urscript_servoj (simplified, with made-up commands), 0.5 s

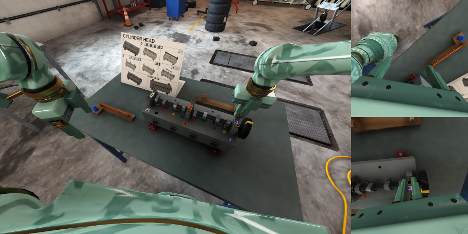R joints 123 38 -126 110 127 -78 91, 448 -196 168, 0 0 -100, -13 -99 0, 12. L joints 119 86 -103 140 137 -117 23, 300 338 216, 0 0 -100, 94 34 1, 92. Torso joints 353. Base. Camera 132 12 530, 59 9 -80, 15 -99 0
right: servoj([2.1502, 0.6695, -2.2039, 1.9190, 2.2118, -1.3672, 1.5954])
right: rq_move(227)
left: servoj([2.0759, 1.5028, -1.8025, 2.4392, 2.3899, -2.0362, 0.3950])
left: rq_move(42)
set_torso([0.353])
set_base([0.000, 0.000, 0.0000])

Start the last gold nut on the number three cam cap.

right: servoj([2.1550, 0.6756, -2.1978, 1.9225, 2.2181, -1.3772, 1.7218])
right: rq_move(255)
left: servoj([2.0773, 1.5034, -1.8015, 2.4407, 2.3922, -2.0380, 0.3969])
